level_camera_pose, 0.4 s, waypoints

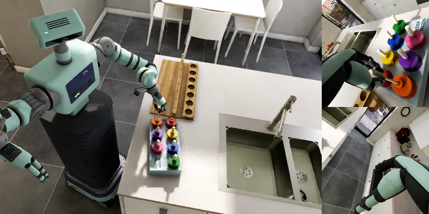R -318 657 289, 1 100 0, 89 0 -46, 81, tips 13 -10 103, 18 89 104, 3 90 105. L 63 976 777, 1 100 0, -84 1 54, 6, tips 13 -29 104, 20 -47 105, 6 -46 105. Base. Camera 1160, 6 77 63, 100 -8 0
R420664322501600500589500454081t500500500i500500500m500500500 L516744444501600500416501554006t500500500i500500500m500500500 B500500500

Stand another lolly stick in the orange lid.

R421664322 L516744444500600500416500554007t500501500i500499500m500499500
